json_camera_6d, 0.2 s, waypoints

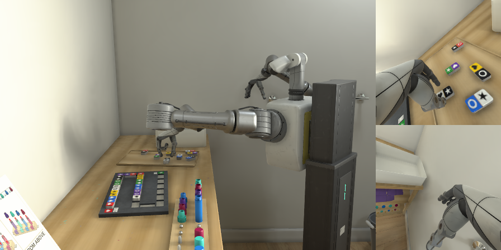R 409 -172 2200, 2 98 20, -72 -12 69, 104, tips 9 -10 133, 25 112 135, 7 113 135, -11 113 131. L -106 144 1785, 2 98 20, 99 1 -15, 20, tips 15 -26 134, 16 -76 135, 7 -47 80, -11 -44 71. Base. Camera 1349, -2 -98 -20
{"right": {"position": [0.409, -0.172, 2.200], "rotation": [-0.698, 0.160, -0.698, -0.715, -0.123, 0.688], "gripper": 0.104, "thumb": [0.009, -0.010, 0.133], "index": [0.025, 0.112, 0.135], "middle": [0.007, 0.113, 0.135], "ring": [-0.011, 0.113, 0.131]}, "left": {"position": [-0.106, 0.144, 1.785], "rotation": [0.148, -0.199, 0.969, 0.989, 0.011, -0.149], "gripper": 0.020, "thumb": [0.015, -0.026, 0.134], "index": [0.016, -0.076, 0.135], "middle": [0.007, -0.047, 0.080], "ring": [-0.011, -0.044, 0.071]}, "base": [0.000, 0.000, 0.000]}

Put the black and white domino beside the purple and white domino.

{"right": {"position": [0.409, -0.173, 2.200], "rotation": [-0.698, 0.161, -0.698, -0.715, -0.124, 0.688], "gripper": 0.104, "thumb": [0.009, -0.010, 0.133], "index": [0.025, 0.112, 0.135], "middle": [0.007, 0.113, 0.135], "ring": [-0.011, 0.113, 0.131]}, "left": {"position": [-0.105, 0.166, 1.790], "rotation": [0.137, -0.206, 0.969, 0.990, 0.008, -0.139], "gripper": 0.020, "thumb": [0.015, -0.025, 0.135], "index": [0.016, -0.077, 0.136], "middle": [0.007, -0.047, 0.080], "ring": [-0.011, -0.044, 0.071]}, "base": [0.000, 0.000, 0.001]}
